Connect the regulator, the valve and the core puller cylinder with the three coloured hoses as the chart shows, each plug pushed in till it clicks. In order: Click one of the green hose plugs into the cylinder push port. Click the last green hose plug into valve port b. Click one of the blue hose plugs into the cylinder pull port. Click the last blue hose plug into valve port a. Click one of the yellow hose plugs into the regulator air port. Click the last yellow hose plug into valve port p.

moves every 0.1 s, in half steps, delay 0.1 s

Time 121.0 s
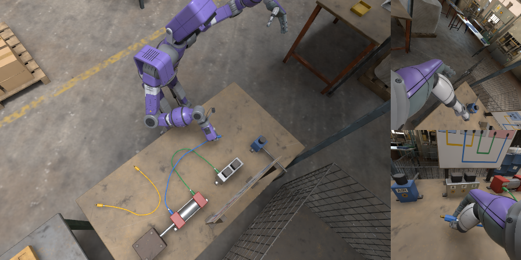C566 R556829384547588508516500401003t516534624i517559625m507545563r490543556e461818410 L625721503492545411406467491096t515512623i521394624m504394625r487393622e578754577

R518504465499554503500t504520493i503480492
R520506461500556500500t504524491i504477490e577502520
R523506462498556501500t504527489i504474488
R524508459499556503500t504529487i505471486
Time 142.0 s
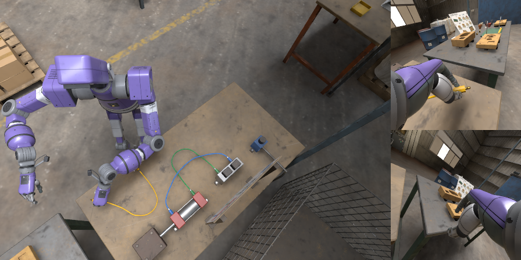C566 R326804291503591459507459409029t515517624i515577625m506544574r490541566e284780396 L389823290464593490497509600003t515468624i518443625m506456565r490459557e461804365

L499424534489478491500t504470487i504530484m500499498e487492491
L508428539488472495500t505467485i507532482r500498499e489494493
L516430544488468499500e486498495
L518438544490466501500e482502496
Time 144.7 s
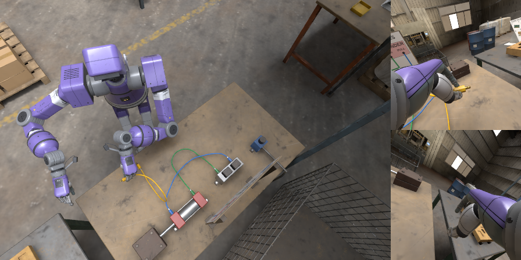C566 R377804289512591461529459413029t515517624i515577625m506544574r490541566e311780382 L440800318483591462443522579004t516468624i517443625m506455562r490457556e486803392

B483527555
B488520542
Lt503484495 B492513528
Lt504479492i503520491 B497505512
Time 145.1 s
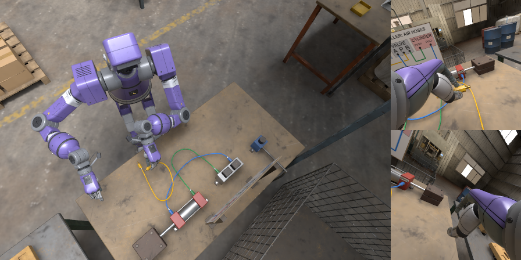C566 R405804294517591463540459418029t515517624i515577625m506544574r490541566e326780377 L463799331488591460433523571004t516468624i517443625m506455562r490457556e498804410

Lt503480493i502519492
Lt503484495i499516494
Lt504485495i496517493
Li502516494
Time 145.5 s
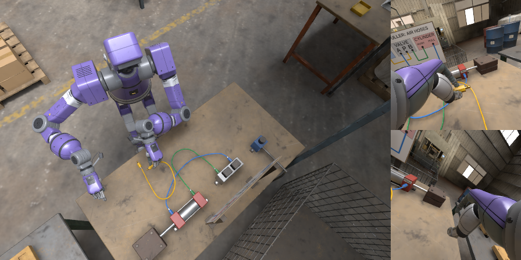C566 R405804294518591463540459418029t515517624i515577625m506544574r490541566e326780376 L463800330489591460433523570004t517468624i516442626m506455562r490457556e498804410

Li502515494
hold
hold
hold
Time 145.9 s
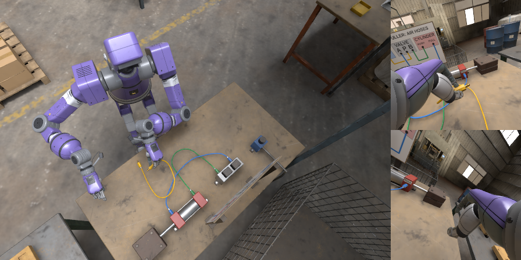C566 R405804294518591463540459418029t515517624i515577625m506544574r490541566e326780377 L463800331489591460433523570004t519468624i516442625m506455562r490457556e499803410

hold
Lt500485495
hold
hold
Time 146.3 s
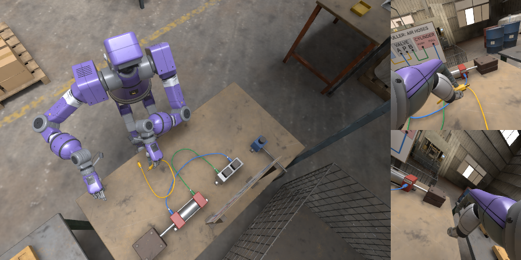C566 R405804294518591463540459418029t515517624i515577625m506544574r490541566e326780377 L463800331489591460433523570004t518468624i516443625m506455562r490457556e499803410

hold
hold
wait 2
Lt499485495i503516494
hold
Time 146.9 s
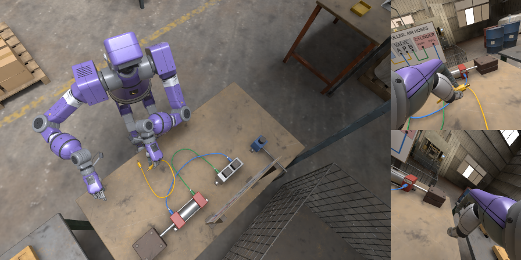C566 R405804294518591463540459418029t515517624i515577625m506544574r490541566e326780377 L463800331489591460433523570004t518468624i516443625m506455562r490457556e499803410

hold
hold
hold
hold
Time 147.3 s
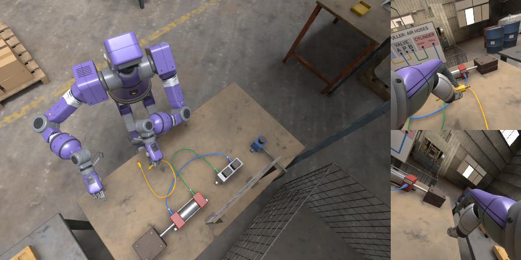C566 R405804294518591463540459418029t515517624i515577625m506544574r490541566e326780377 L463800331489591460433523570004t516468624i517443625m506455562r490457556e499803410

hold
hold
L523506512498492504500
L550514526494486508500
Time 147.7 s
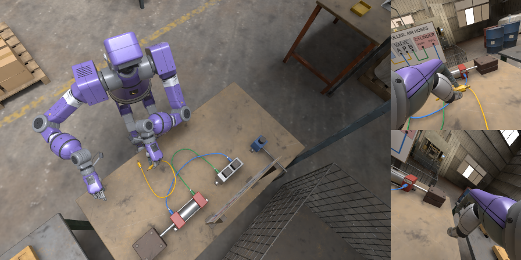C566 R405804294518591463540459418029t515517624i515577625m506544574r490541566e326780377 L463800331489591460432523570004t516468624i517443625m506455562r490457556e499804411

L576524540490478511500
L592528548488472514500e545532578
L598530551488470514500t502483495i503518493e546528585
L598530551488470514500t502485495i502516494e541524586
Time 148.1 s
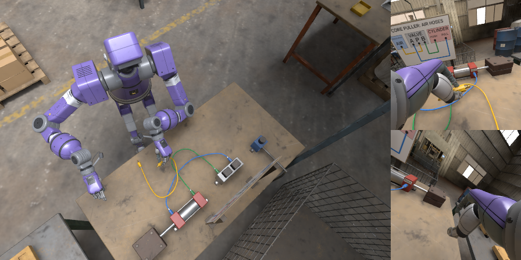C566 R405804294518591463540459418029t515517624i515577625m506544574r490541566e326780377 L480804339488587452420520556004t516468624i517443625m506455562r490457556e508810426

L597532557491468513500e533520589
L594532562494468512500e529516587
L587532568496468512500t502483494i503517493e523510582
L582536572502466510500t502484495i503516494e519508580
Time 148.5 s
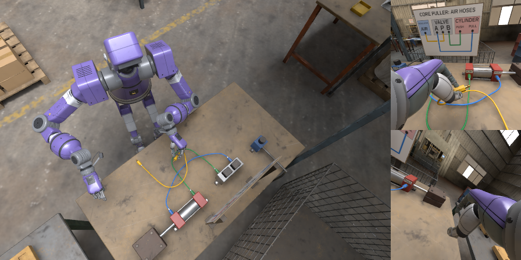C566 R405804294518591463540459418029t515517624i515577625m506544574r490541566e326780377 L499810350491582444408515536004t516468624i516443625m506455562r490457556e514814445

L576534575504466509500t501481494i503519492e514502573
L572534578505466507500t501483495i502518493e512500572
L572536578507466508500t502480493i504521491e511496571
L576534580507466508500t501481493i503519492e511492571
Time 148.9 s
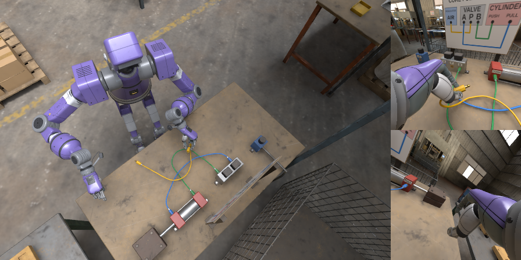C566 R405804294518591463540459418029t515517624i515577625m506544574r490541566e326780377 L515818366499583445401508514004t516468624i516443625m506455562r490457556e517814460

L577530581508466506500t501484495i503515494e511488569
L576528580506468505500t501483494i503517493e511484566
L578520579504470505500t501480493i504521491e512478567
L579516577505472503500t501483495i503518493e512476565
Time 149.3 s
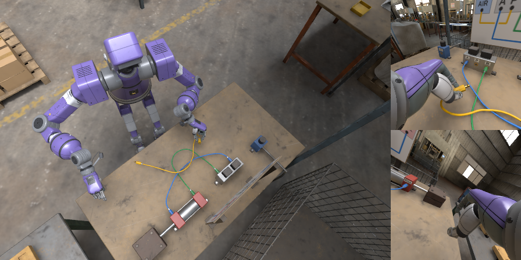C566 R405804294518591463540459418029t515517624i515577625m506544574r490541566e326780377 L532824382507586449400503491004t517468624i516443625m506455562r490457556e520811475

L581514578507472504500t501480493i504521491e510474559
L580512575507472504500t501483494i503517493e507472556
L583512579505472503500t501485495i503516494e504472554
L583512575505472503500t500483494i503517493e500476547
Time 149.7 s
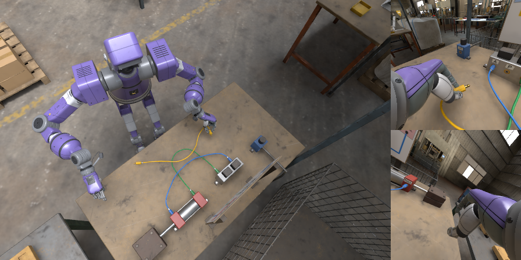C566 R405804294518591463540459418029t515517624i515577625m506544574r490541566e326780377 L549826398514588454404500472004t517468624i516443625m506455562r490457556e521805487

L589512571505472503500t500485495i503516494e501480537
L593510560504472502500t500483495i503518493e506482519
L601512544504474502500t500485495i503516494e513488500
L608508527503474499500t500481494i504519492e520492479
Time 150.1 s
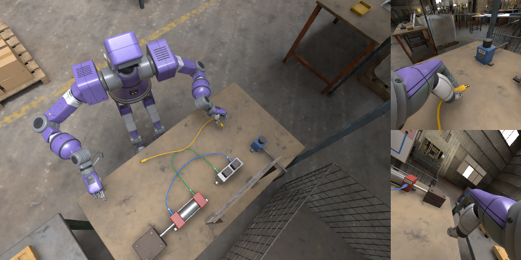C566 R405804294518591463540459418029t515517624i515577625m506544574r490541566e326780377 L568829412520589460412499453004t517468624i516443625m506455562r490457556e523801492

L610508510501476498500t499483495i503518493e527494460
L611510495501476498500t500480493i502521491
L605514471501480498500t502477491i500524488
L596518449501484498500t504473489i506527487
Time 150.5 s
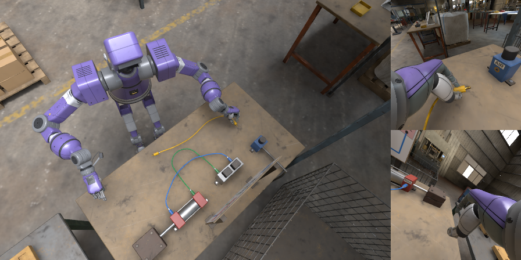C566 R405804294517591463540459418029t515517624i515577625m506544574r490541566e326780376 L591831413526590465421499439004t515468624i516443625m506455562r490457556e528801481

L581522431502482501500t504470487i506530484
L562522428504478502500t504467485i507532482
L538516443505478503500
L522512462505480503500
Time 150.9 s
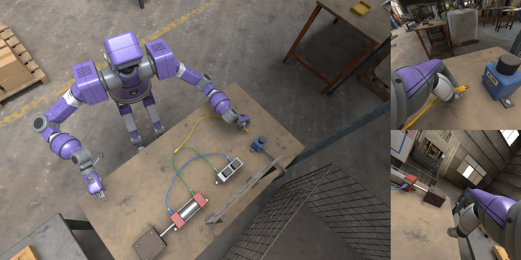C566 R405804294517591463540459418029t515517624i515577625m506544574r490541566e326780376 L606836401529591470430499428003t515467624i516443625m506455562r490457556e532800457

hold
L502500492501496498500t503474490i505526487
Lt502483494i503519492r500500499
Lt502486495i503516494
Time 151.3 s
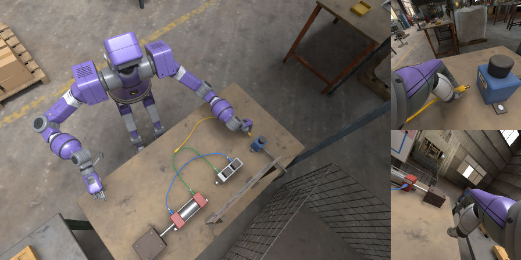C566 R405804294518591463540459418029t515517624i515577625m506544574r490541566e326780377 L608837398531592474435500424003t515467624i516443625m506455562r490457556e532799452

L500500500
hold
L505500496500504500500
L515498485500512500500
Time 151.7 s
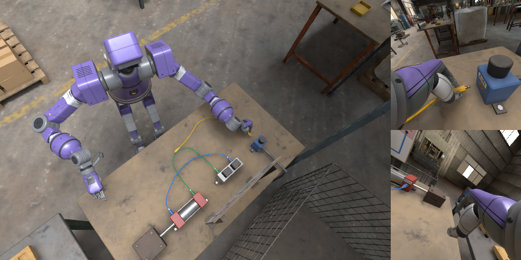C566 R405804294518591463540459418029t515517624i515577625m506544574r490541566e326780377 L608837398531592474435500424004t516468624i517443625m506455562r490457555e532799452

L517498480500516500500
L516500481500516500500
L512500486500512500500
L511498488
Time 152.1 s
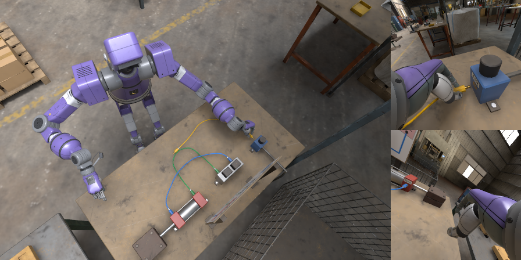C566 R405804294518591463540459418029t515517624i515577625m506544574r490541566e326780377 L611837395528592472428500430004t516468624i517443626m506455562r490457555e533798450

L510500489498502499500
L510500489
L510500489
L511500488
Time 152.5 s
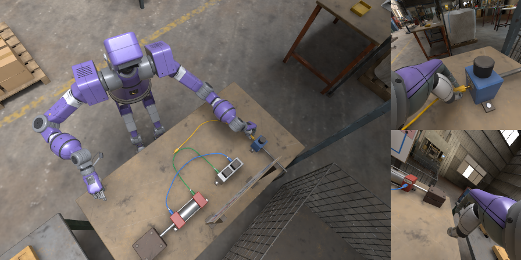C566 R405804294518591463540459418029t515517624i515577625m506544574r490541566e326780376 L613837392527591470427500432004t516468624i517443626m506455562r490457555e533797447

L508498488t502483495i502518493r500500501
Lt504480493i503521490m500500501
L502500492t506477492i505524489
Lt506474489i505527486
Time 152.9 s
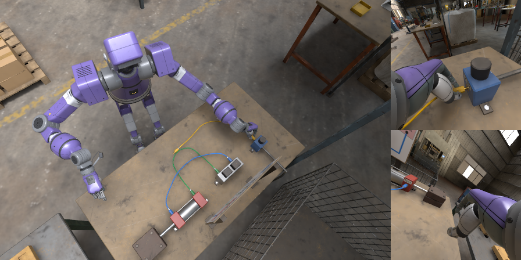C566 R405804294518591463540459418029t515517624i515577625m506544574r490541566e326780376 L614837391528592471427500432004t514468624i518443626m506455562r490457556e533796446

Lt506470487i504530484
Lt507467485i507532482
Lt506467485
L501500494t508457476i510541472
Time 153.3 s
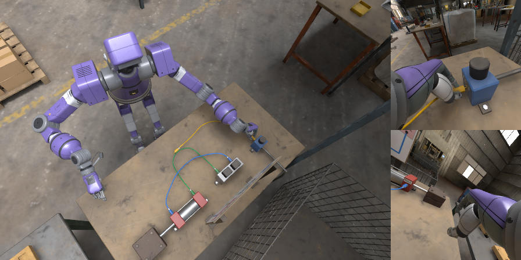C566 R405804294518591463540459418029t515517624i515577625m506544574r490541566e326780377 L615837391528591470427500432003t515468624i516443625m506455563r490457556e533796445

L501500489t508455474i510542470
L500498482t509455473i511543469
L500498478t509457474i511544468
L503498477t509459476i511547467
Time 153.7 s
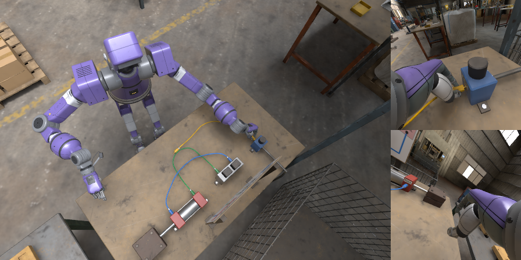C566 R405804294518591463540459418029t515517624i515577625m506544574r490541566e326780376 L614837389527592471427500432000t514462622i515438626m506455563r490457556e533795443

L504498475t509463478i512550465
L505498473498502499500
L506498471t508463476i512550467
L507498470
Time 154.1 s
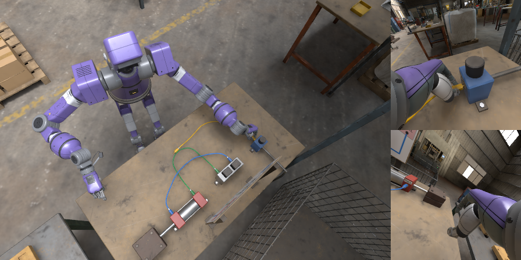C566 R405804295518591463540459418029t515517624i515577625m506544574r490541566e326780376 L614837388527592472427501431000t512458621i515435626m506455563r490457556e533794440

L504498471
L503498472t510467479i512554467
hold
L504496475t512470481
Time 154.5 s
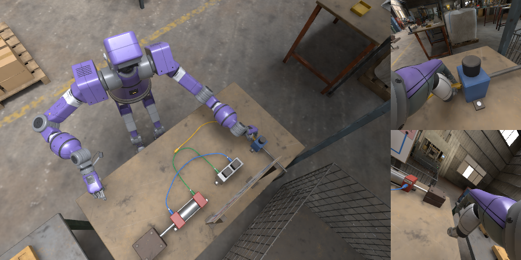C566 R405804295518591463540459418029t515517624i515577625m506544574r490541566e326780376 L614837386528592472428501431000t509453619i514430626m506455563r490457556e533794439

hold
hold
hold
L503496477
L502494474
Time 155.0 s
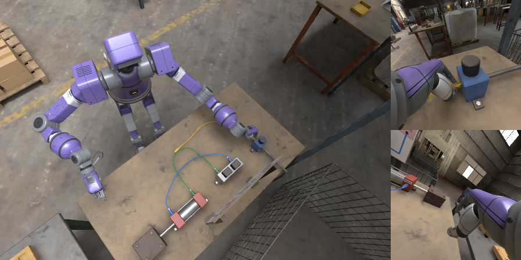C566 R405804295518591463540459418029t515517624i515577625m506544574r490541566e326780376 L614837386528592472428501430000t509452618i514429626m506455563r490457556e533794438

L501494471
L501492471
L501492471t511474482
L499492475
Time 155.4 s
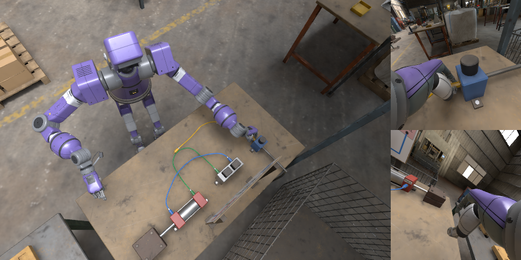C566 R405804295518591463540459418029t515517624i515577625m506544574r490541566e326780376 L614837385528592472428501430000t510449617i514426626m506455563r490457556e532794437

hold
hold
L506494489t508482489i510550480
L512496502t503494497i503519497
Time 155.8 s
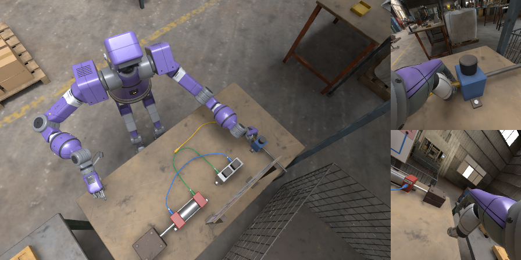C566 R405804295518591463540459418029t515517624i515577625m506544574r490541566e326780377 L614837385528592472428501430000t510448617i514425626m506455563r490457556e532794437

L519498512t500501500i500499500
L519498516i500496500
L514498516t502497498i500494499
L509494514t503496498i500495500e510496516
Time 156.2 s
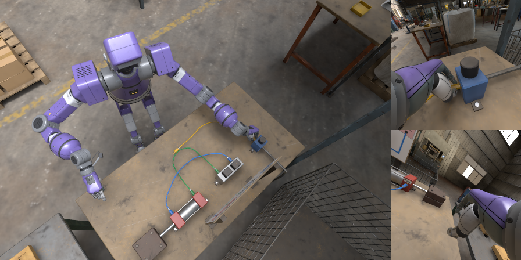C566 R404804294518591463540459418029t515517624i515577625m506544574r490541566e326780377 L616837386527591470426500432003t507458620i514426626m506455563r490457556e533794440

L503482513t504501499i500494500m500500502r500501502
L497470514500502500500t506516502i501493499m500501505r500501505
L485470517500514500500t507524503i501495499m500500506r500501505
L467478516500528500500t504521504i501500500m500500506r500501505
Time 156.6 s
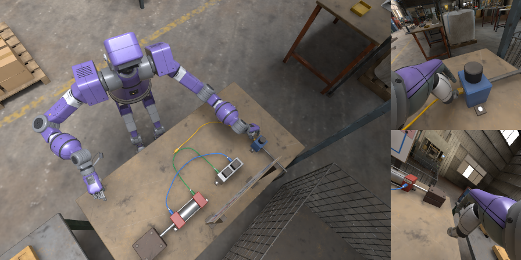C566 R405804294518591463540459418029t515517624i515577625m506544574r490541566e326780376 L616833389527591470426500433015t512467621i514418626m506456566r490458559e535794446

L441480514498540499500i500503500m500500506r500501505
L417480509498546499500i500505500m500501505r500501504
L401484500497546501500r500501503
L393488494497544501500e490502585
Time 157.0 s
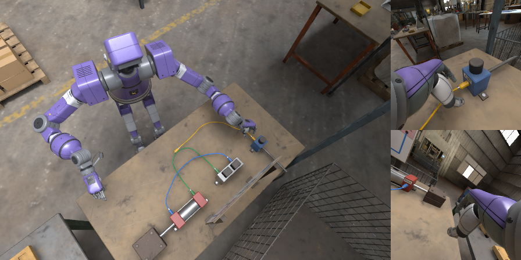C566 R405804294518591463540459418029t515517624i515577625m506544574r490541566e326780377 L602828391519591463410501457030t515483624i515421625m506456573r490459565e534798466

L391492488497540501500i500501500e490498571
L390494486499538502500
L391498484499536502500
L392498482497534501500
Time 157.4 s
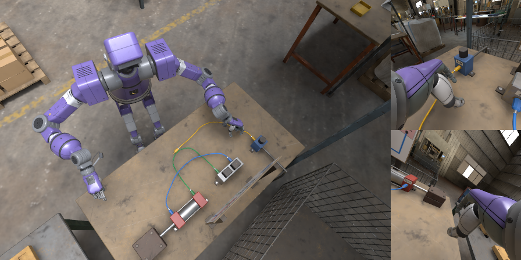C566 R405804294518591463540459418029t515517624i515577625m506544574r490541566e326780377 L579827389508590458401501483029t515483624i515422625m506457574r490460566e531798478

L389502479497532501500
L394502479499532502500e489504517
L391506480499532502500e491504513
L392506478499532502500e489508508
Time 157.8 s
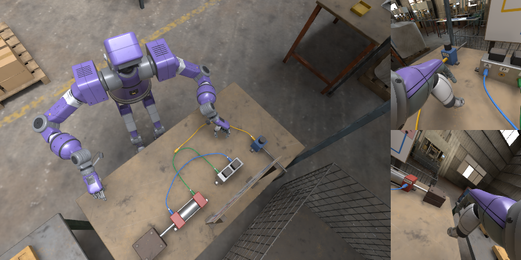C566 R405804294518591463540459418029t515517624i515577625m506544574r490541566e326780377 L557827385498590456400501506029t515483624i515422625m506457574r490460566e529800482

L390510477499532502500e486516502
L395508477497530501500e486516497
L395514477498532504500
L393514476499534502500
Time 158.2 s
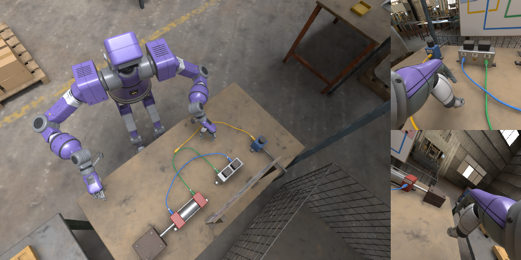C566 R405804294517591463540459418029t515517624i515577625m506544574r490541566e326780377 L534829381488589457404501528029t515483624i515422625m506457574r490460566e525803482

L396516475497534501500
L395520477497536501500
L400526480498538504500e489514490
L411528481498538504500
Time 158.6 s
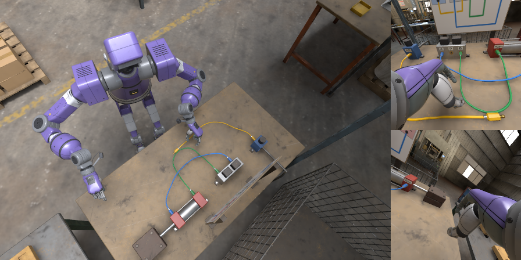C566 R405804294517591463540459418029t515517624i515577625m506544574r490541566e326780377 L514832377479589460412500548029t515483624i515422625m506457574r490460566e522807480

L433524486499532502500
L453518491499524502500
L477510497499514502500
hold
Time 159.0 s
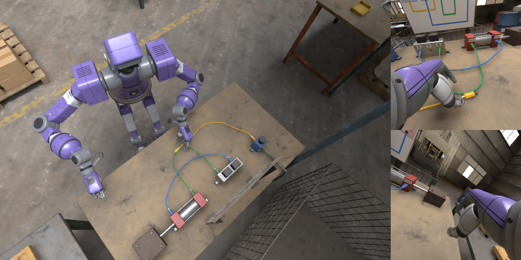C566 R405804294518591463540459418029t515517624i515577625m506544574r490541566e326780376 L498837374468588466426500567029t515483624i515422625m506457574r490460566e520809478

hold
hold
L497504496500498500500t500498500i500503500
L494510495t500492500i500509500
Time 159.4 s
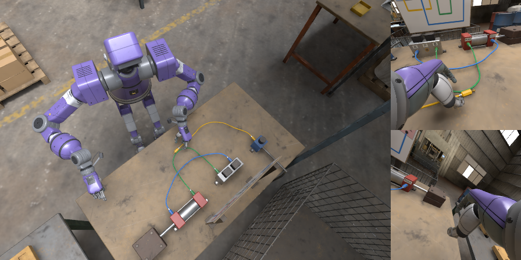C566 R405804294518591463540459418029t515517624i515577625m506544574r490541566e326780377 L498837374468588466427500568029t515483624i515422625m506457574r490460566e520809478

L490512493500498500500t500489500i500512500
L488514492t500495500i500505500
L488514492500496500500t501491499i501509498m500500499r500500499
L490512493t500501500i500503500m500500501r500500501
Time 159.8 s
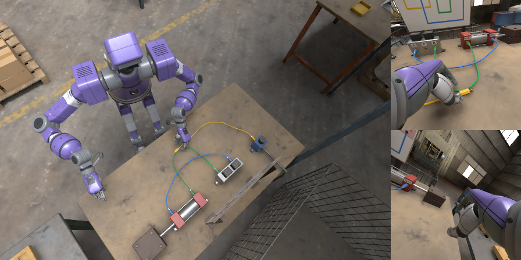C566 R405804294517591463540459418029t515517624i515577625m506544574r490541566e326780377 L496840372468588465426500567015t515475624i515432626m506457574r490460566e517812476

L491510495t500497500i500503500
L494510495498498499500t500495499i500505499m500499500r500500501
L497514496t502480494i503518493m500500497r500500497
L501516498t500501500i500499500m499500500r500500499
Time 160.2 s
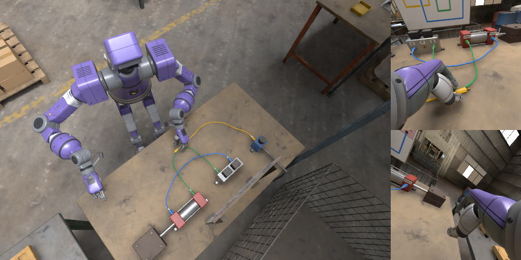C566 R405804294518591463540459418029t515517624i515577625m506544574r490541566e326780377 L494842371469588464425500566007t515469623i516439624m506456574r490460566e515814476

L501512498t500495499i500505499m500500499r500500499
L500510500t499510503i498488504m500500502r500500502
L496512503i498488504r500500501
L495512506i497485505m500500501
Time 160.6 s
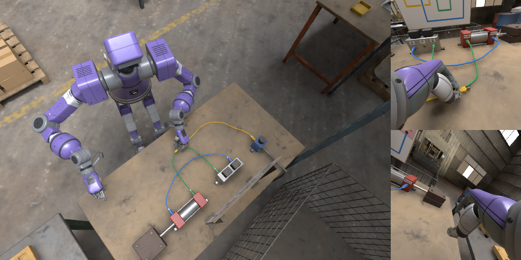C566 R405804294518591463540459418029t515517624i515577625m506544574r490541566e326780377 L495843371470588463425501566002t515467623i516443623m506456574r490460566e514814476

L489506508
L487500511i500500499
L485498512i501504498
L486500511
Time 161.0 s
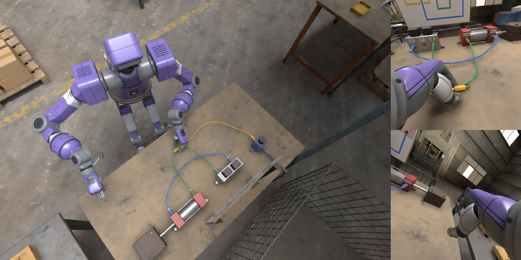C566 R405804294518591463540459418029t515517624i515577625m506544574r490541566e326780377 L493845373469588464425500566011t515471624i515433626m506456574r490460566e513815478

L492504507
L498508504
L503508499
hold
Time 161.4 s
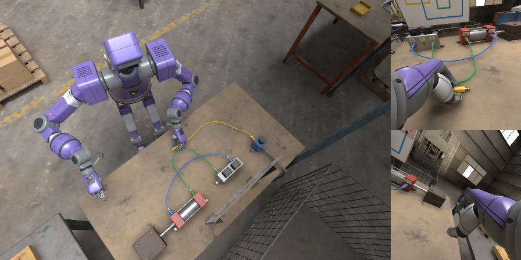C566 R405804294518591463540459418029t515517624i515577625m506544574r490541566e326780377 L491846374469588464425500566010t515471624i515436625m506456574r490460566e512815479

L501502498
hold
hold
hold
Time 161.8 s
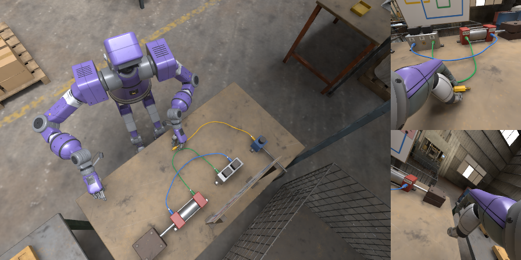C566 R405804294518591463540459418029t515517624i515577625m506544574r490541566e326780377 L491846374469588464425500566010t515471624i515436625m506456574r490460566e512815479

L503500499500514500500t500496500i500503500
L504500497500528500500e550466499
L506500497500536500500i500503500
L506500497500534500500t499496500i500504500
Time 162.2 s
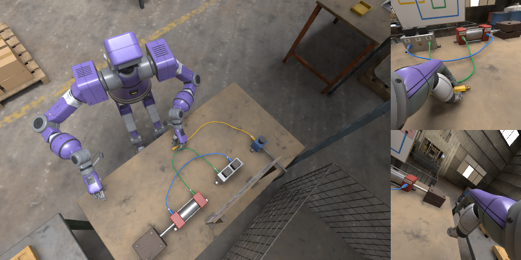C566 R405804294518591463540459418029t515517624i515577625m506544574r490541566e326780376 L492846374465588468433500575006t516468624i515438625m506456574r490460566e520810478

L504500497500522500500
Lt500496499i501504499
Lt501483494i503517494m500500497r500500498
L502500501t503471487i506528486r500500497
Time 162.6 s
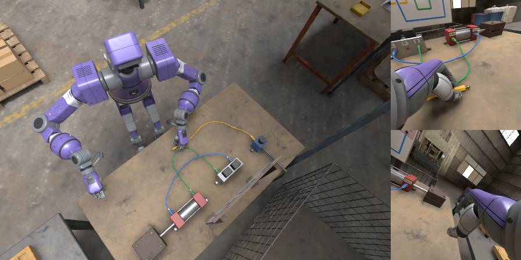C566 R405804294518591463540459418029t515517624i515577625m506544574r490541566e326780376 L492846373461588473444501583004t516467624i516439625m506456574r490460566e524807478

L502494501t503471487i505528486m500500497
L500482500t502480492i504520491m500500497r500500497
L500464500t501487495i502513495m500500497r500500497
L500448500m500500497
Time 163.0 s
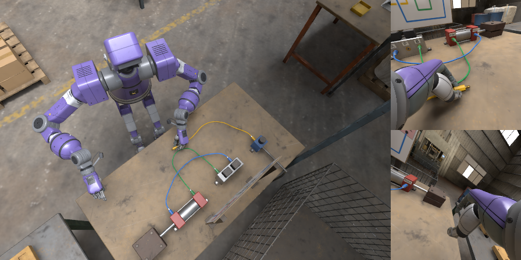C566 R405804294518591463540459418029t515517624i515577625m506544574r490541566e326780376 L492844373461588473444501583002t516465624i517440625m506456570r490460562e525806478

L500438500m500500497r500500497
L498436499m500500497
L498450499
L500468500m500500497r500499498
